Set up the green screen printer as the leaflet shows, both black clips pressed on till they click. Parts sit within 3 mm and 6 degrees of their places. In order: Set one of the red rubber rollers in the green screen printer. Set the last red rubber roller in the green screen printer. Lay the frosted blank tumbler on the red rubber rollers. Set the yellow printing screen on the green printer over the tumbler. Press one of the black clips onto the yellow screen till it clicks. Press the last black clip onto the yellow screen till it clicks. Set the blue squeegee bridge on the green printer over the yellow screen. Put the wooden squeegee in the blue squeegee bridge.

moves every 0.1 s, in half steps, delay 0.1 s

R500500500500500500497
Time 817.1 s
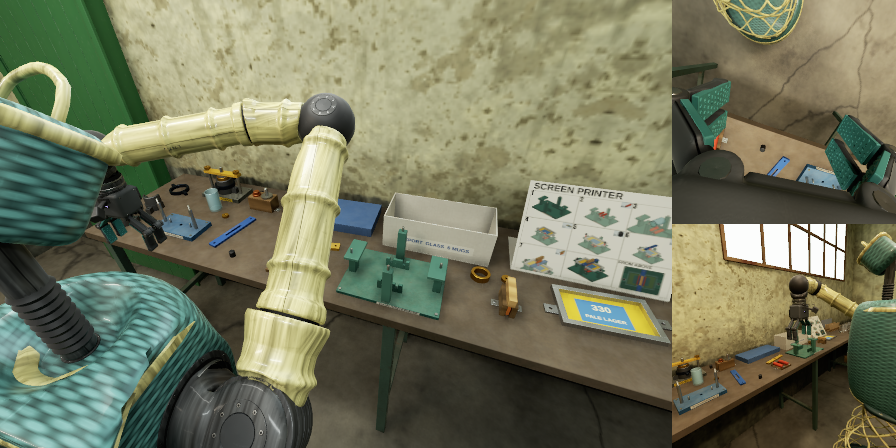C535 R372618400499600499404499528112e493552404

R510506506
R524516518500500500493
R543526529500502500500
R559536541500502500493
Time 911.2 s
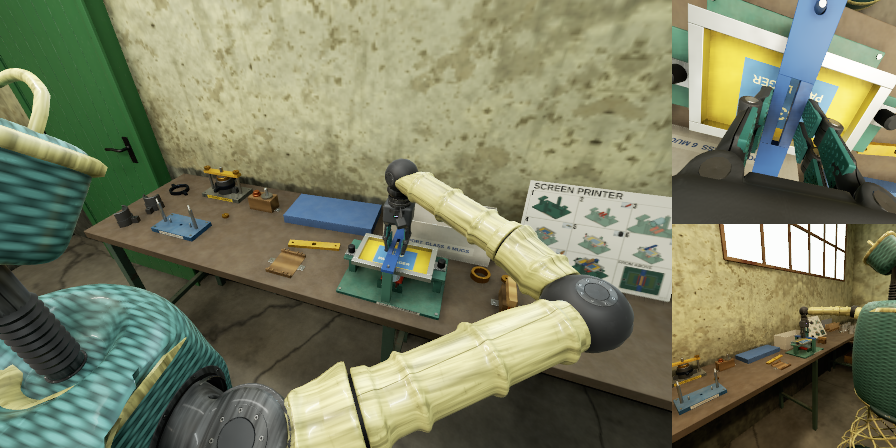C535 R540656436500600499407501537044e591605328

hold
hold
hold
R498476499
R498454499
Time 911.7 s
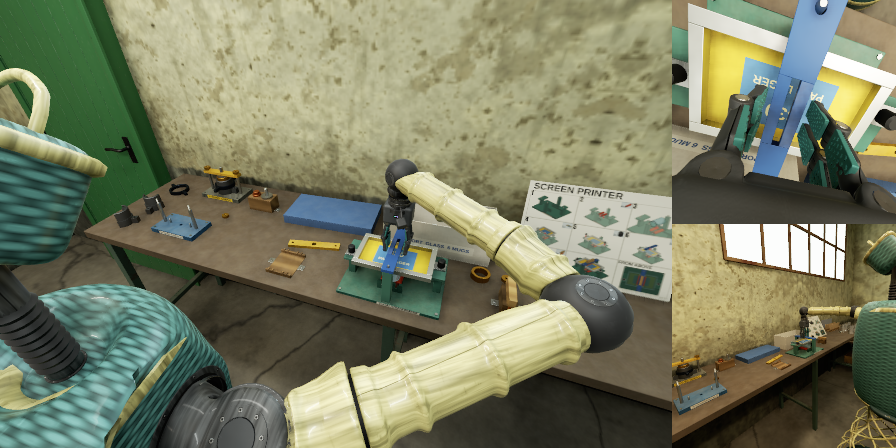C535 R540656436500600498407501538048e591605328

R498442499
R498444499
R498456499e498492503
R500472500
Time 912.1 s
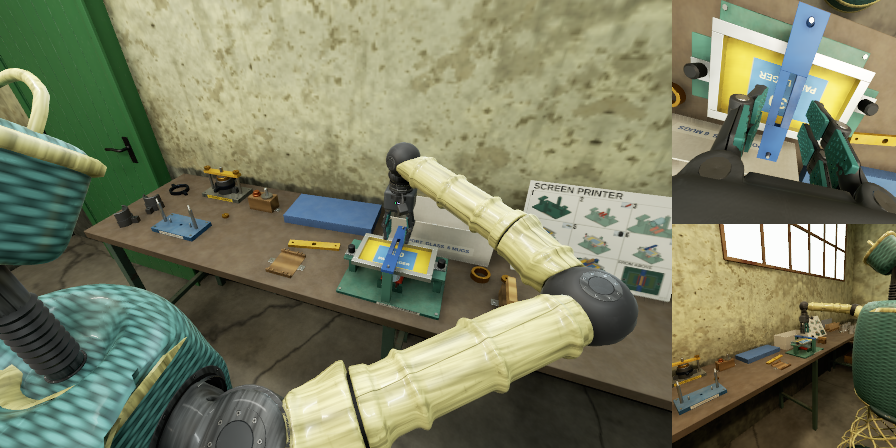C535 R540644436500600499407501538048e591601328

R499488502
R497496501
hold
hold
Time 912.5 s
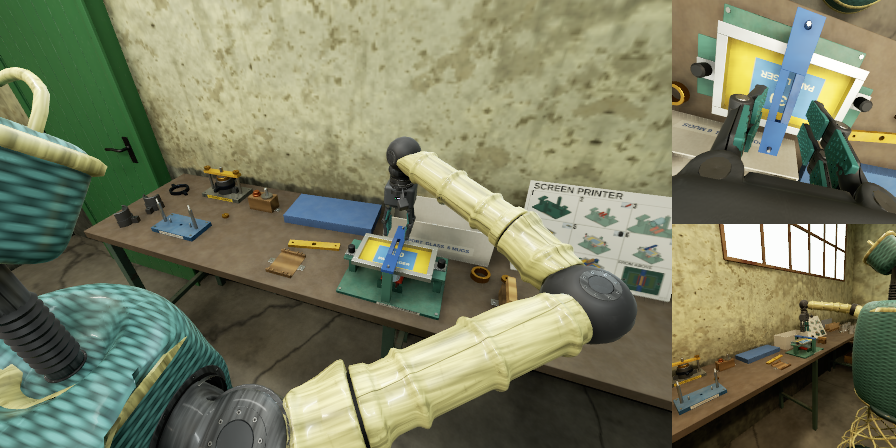C535 R540641436500600499407501538048e591600329

hold
B505500492
B514500477
R504500500 B523499462
B530499450
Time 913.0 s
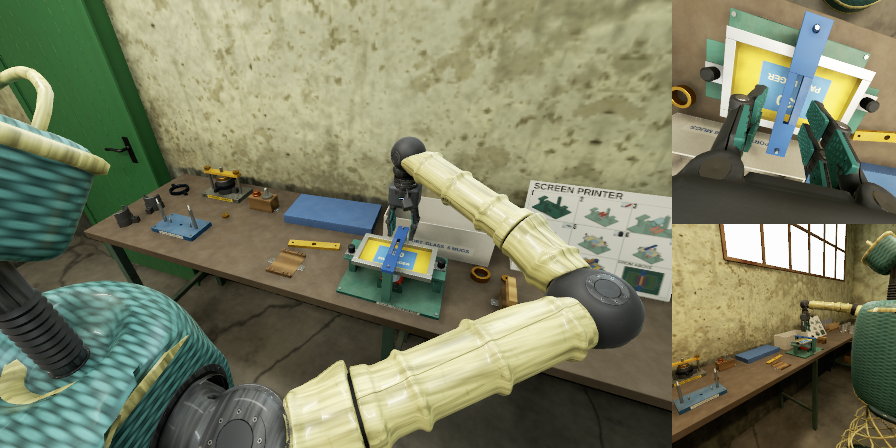C535 R545641434501600499409501541048e593600325

R504500498 B536498441
B539498435
B539498434
B537498437
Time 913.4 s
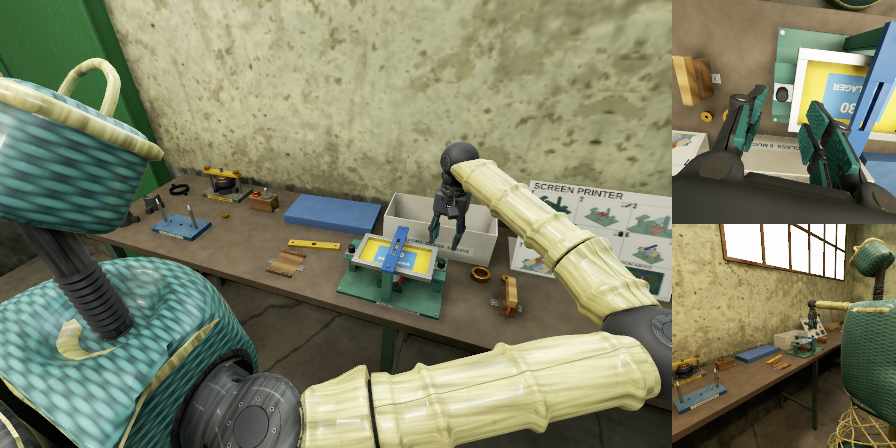C535 R575641421500600498417501556048e601600305

B533498443
B527499455
B518499471
R495498504 B508500486
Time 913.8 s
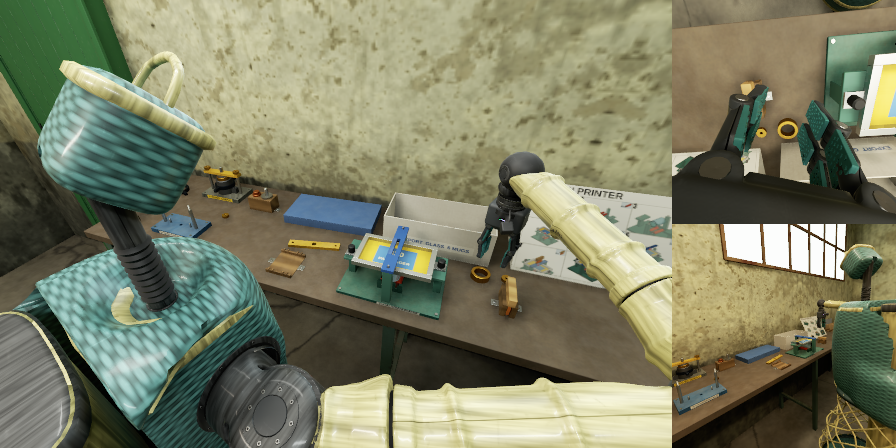C535 R602641403499600499429500570048e607600284

R493498503
hold
hold
hold
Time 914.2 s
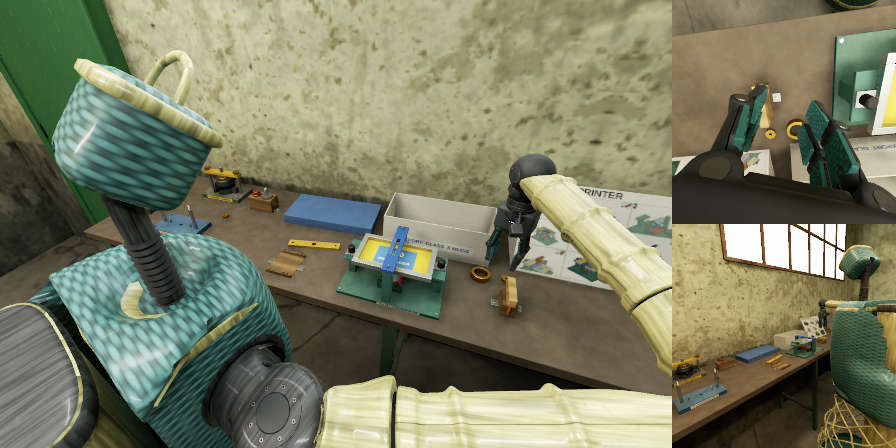C535 R603641402500600499430501571048e607600284

R508508503500494500500
R517516506500486500500
R528526508500480500500
R537534509500474500500
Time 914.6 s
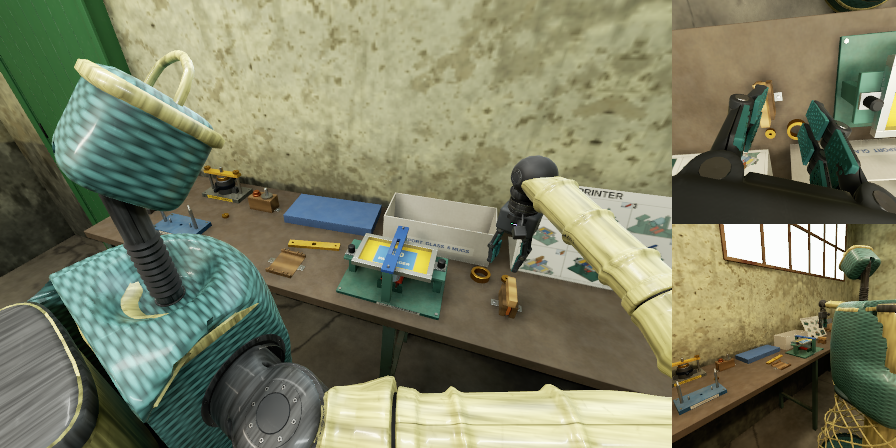C535 R607644403500600498425501566048e607602284

R543538510502470501500
R544540513502468501500
R539542513500470500500
R533542511500476500500
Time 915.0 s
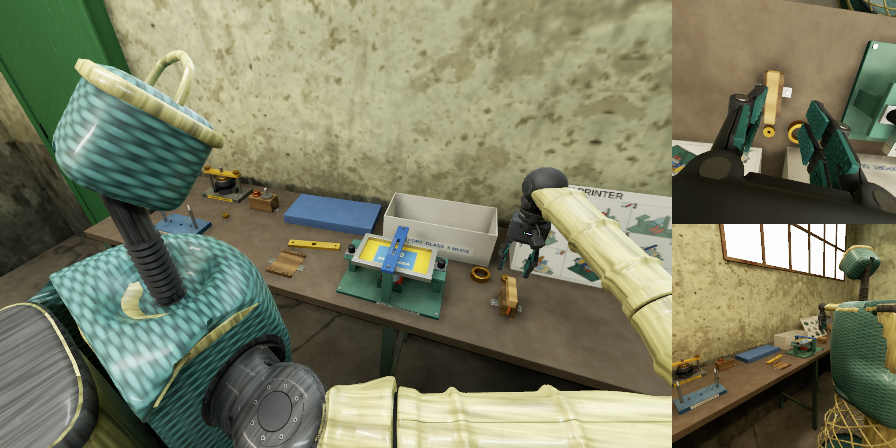C535 R616653405499600499412499547048e608605286

R522544507500484500500
R512542503501490498500
R504532500
R500520500
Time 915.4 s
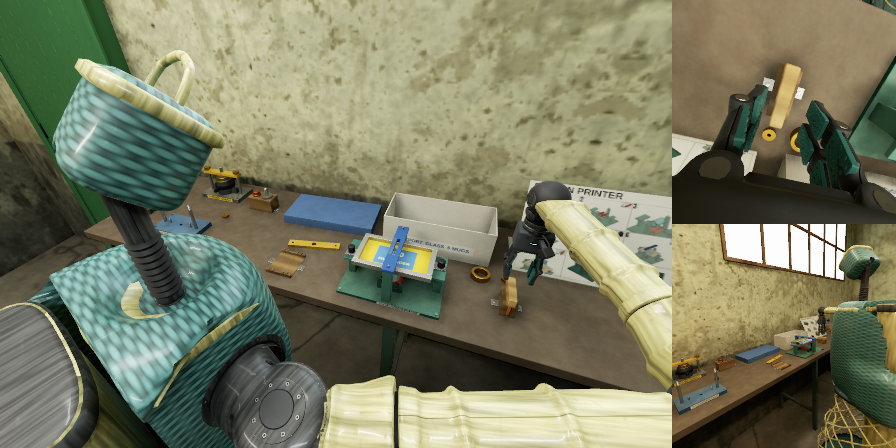C535 R621662406499600498407499537048e608607287

R497508501
hold
hold
hold
